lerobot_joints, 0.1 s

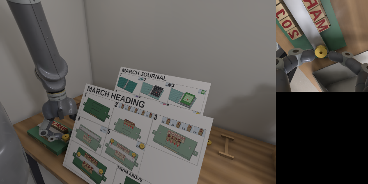R joints -52 38 -9 136 40 10 18, 313 243 844, 0 0 -100, 95 -30 0, 26, tips 0 -26 158, 30 122 159, 0 23 160, -30 119 162. Torso joints 839. Base. Camera 159 -292 1265, 67 62 -42, 69 -73 2
{"j1.pos": -52.2, "j2.pos": 37.9, "j3.pos": -8.9, "j4.pos": 136.1, "j5.pos": 40.1, "j6.pos": 9.8, "j7.pos": 18.1, "grip.pos": 17, "thumb_x.pos": 0.0, "thumb_y.pos": -25.9, "thumb_z.pos": 157.9, "index_x.pos": 30.3, "index_y.pos": 122.2, "index_z.pos": 159.3, "middle_x.pos": 0.0, "middle_y.pos": 23.1, "middle_z.pos": 160.3, "ring_x.pos": -30.3, "ring_y.pos": 119.3, "ring_z.pos": 161.7, "t1.pos": 838.5, "forward.pos": 0.0, "left.pos": 0.0, "turn_left.pos": 0.0}

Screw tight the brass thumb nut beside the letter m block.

{"j1.pos": -49.7, "j2.pos": 37.8, "j3.pos": -6.2, "j4.pos": 135.8, "j5.pos": 29.3, "j6.pos": 8.9, "j7.pos": 6.3, "grip.pos": 17, "thumb_x.pos": 0.0, "thumb_y.pos": -26.2, "thumb_z.pos": 157.4, "index_x.pos": 30.3, "index_y.pos": 124.8, "index_z.pos": 157.4, "middle_x.pos": 0.0, "middle_y.pos": 23.4, "middle_z.pos": 160.5, "ring_x.pos": -30.3, "ring_y.pos": 123.3, "ring_z.pos": 157.7, "t1.pos": 838.5, "forward.pos": 0.0, "left.pos": 0.0, "turn_left.pos": 0.0}
